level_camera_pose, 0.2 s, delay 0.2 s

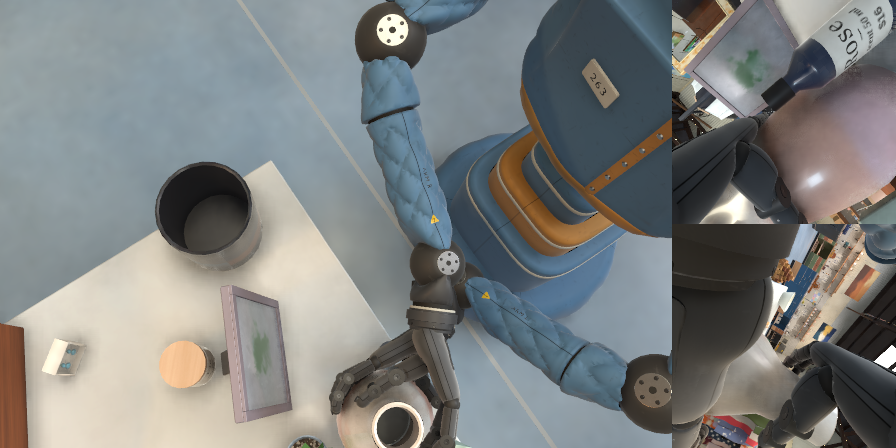R 70 861 -53, -69 17 -70, 71 0 -70, 85, tips 17 -4 124, 28 98 125, 6 97 125, -17 98 121. L 78 964 -46, -1 0 -100, 100 -1 -1, 96, tips 17 36 107, 32 -130 106, 6 -131 107, -20 -131 104. Camera 1127, -1 97 25, 100 1 0
R518715237431517430571500430085t500500500i500500500m500500500r500500500 L519741239499500400600499499096t500500500i500500500m500500500r500500500

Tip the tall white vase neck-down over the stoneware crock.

R518715237431517430571500430072t500507500i500494500m500492500r500492500 Lt500500499
